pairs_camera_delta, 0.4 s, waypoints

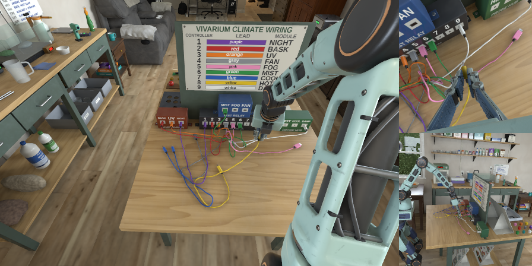R 248 12 791, 10 42 90, 97 17 -18, 11. Base. Camera 669, 0 -72 -70

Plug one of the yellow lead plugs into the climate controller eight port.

position x=+15 y=-38 z=+68 rotation rx=+0.6 ry=-8.3 rz=-7.9 grip=-11 | base forward=+0 left=+0 turn_left=+0.0
